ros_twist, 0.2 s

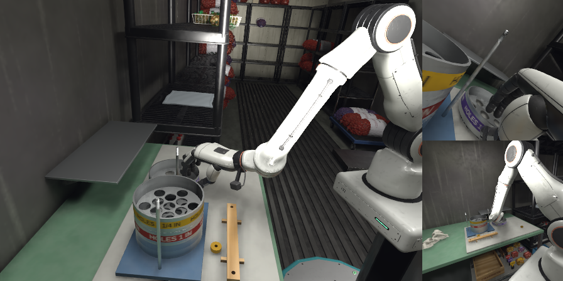R 683 -193 74, 35 -37 -86, 60 -62 51, 28, tips 21 42 177, 29 91 178, 6 91 178, -17 92 173, -39 95 155. Base. Camera 817 531 571, -23 -87 -43, -97 23 6

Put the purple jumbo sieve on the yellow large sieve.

twist: {linear: {x: 0.001, y: -0.001, z: -0.083}, angular: {x: 0.00, y: 0.00, z: 0.00}}
gripper: {position: 0.028}
thumb: {thumb_x: 0.000, thumb_y: 0.000, thumb_z: 0.000}
index: {index_x: 0.000, index_y: 0.000, index_z: 0.000}
middle: {middle_x: 0.000, middle_y: 0.000, middle_z: 0.000}
ring: {ring_x: 0.000, ring_y: 0.000, ring_z: 0.000}
little: {little_x: 0.000, little_y: 0.000, little_z: 0.000}
cmd_vel: {linear: {x: 0.000, y: 0.000}, angular: {z: 0.00}}
